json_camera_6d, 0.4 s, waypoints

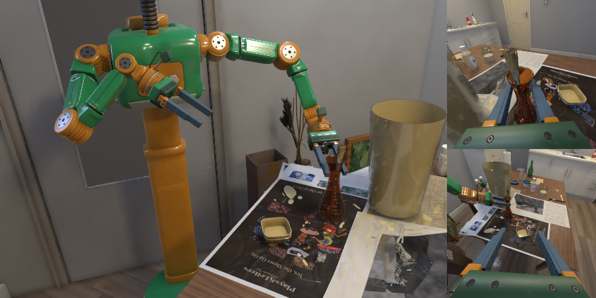R -54 -81 969, 83 56 0, -29 42 -86, 68. L 298 59 1027, 9 72 -69, -100 9 -4, 37. Camera 673, -6 -90 -44
{"right": {"position": [-0.054, -0.081, 0.969], "rotation": [0.482, -0.713, -0.509, -0.288, 0.420, -0.861], "gripper": 0.068}, "left": {"position": [0.298, 0.059, 1.027], "rotation": [-0.035, -0.693, -0.720, -0.995, 0.090, -0.039], "gripper": 0.037}}

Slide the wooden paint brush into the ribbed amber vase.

{"right": {"position": [-0.054, -0.081, 0.969], "rotation": [0.481, -0.714, -0.509, -0.288, 0.420, -0.861], "gripper": 0.068}, "left": {"position": [0.298, 0.060, 1.027], "rotation": [-0.035, -0.694, -0.719, -0.995, 0.090, -0.039], "gripper": 0.022}}
